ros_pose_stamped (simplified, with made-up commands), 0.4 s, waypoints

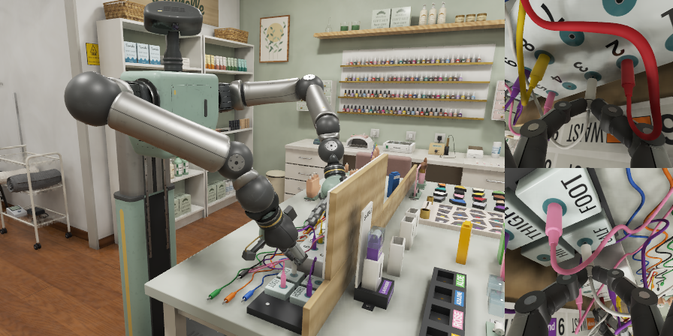R 605 -188 928, 14 57 -81, -93 35 8, 1, tips 0 -9 145, 23 98 133, 0 9 146, -23 99 132. L 662 1 951, 36 -45 -82, 71 70 -8, 1, tips 0 11 145, 23 -99 132, 0 -8 146, -23 -99 132. Base. Camera 915 -890 1323, -51 83 -23, 85 53 1
right_pose: {position: {x: 0.6047, y: -0.1878, z: 0.9277}, orientation: {x: -0.533, y: 0.789, z: 0.205, w: 0.227}}
right_gripper: {position: 0.0006}
right_thumb: {thumb_x: 0.0000, thumb_y: -0.0092, thumb_z: 0.1446}
right_index: {index_x: 0.0230, index_y: 0.0985, index_z: 0.1327}
right_middle: {middle_x: 0.0000, middle_y: 0.0091, middle_z: 0.1462}
right_ring: {ring_x: -0.0230, ring_y: 0.0993, ring_z: 0.1322}
left_pose: {position: {x: 0.6625, y: 0.0007, z: 0.9510}, orientation: {x: 0.355, y: 0.884, z: -0.151, w: 0.264}}
left_gripper: {position: 0.0012}
left_thumb: {thumb_x: 0.0000, thumb_y: 0.0106, thumb_z: 0.1445}
left_index: {index_x: 0.0230, index_y: -0.0990, index_z: 0.1321}
left_middle: {middle_x: 0.0000, middle_y: -0.0084, middle_z: 0.1458}
left_ring: {ring_x: -0.0230, ring_y: -0.0989, ring_z: 0.1322}
base: {forward: 0.0000, left: 0.0000, turn_left: 0.000}

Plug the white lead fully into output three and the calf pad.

right_pose: {position: {x: 0.6033, y: -0.1898, z: 0.9183}, orientation: {x: -0.533, y: 0.789, z: 0.205, w: 0.227}}
right_gripper: {position: 0.0000}
right_thumb: {thumb_x: 0.0000, thumb_y: 0.0058, thumb_z: 0.1380}
right_index: {index_x: 0.0230, index_y: 0.0889, index_z: 0.1399}
right_middle: {middle_x: 0.0000, middle_y: -0.0126, middle_z: 0.1355}
right_ring: {ring_x: -0.0230, ring_y: 0.0878, ring_z: 0.1394}
left_pose: {position: {x: 0.6612, y: 0.0017, z: 0.9423}, orientation: {x: 0.355, y: 0.884, z: -0.151, w: 0.263}}
left_gripper: {position: 0.0000}
left_thumb: {thumb_x: 0.0000, thumb_y: -0.0065, thumb_z: 0.1363}
left_index: {index_x: 0.0230, index_y: -0.0888, index_z: 0.1398}
left_middle: {middle_x: 0.0000, middle_y: 0.0167, middle_z: 0.1326}
left_ring: {ring_x: -0.0230, ring_y: -0.0891, ring_z: 0.1396}
base: {forward: 0.0001, left: 0.0000, turn_left: 0.000}
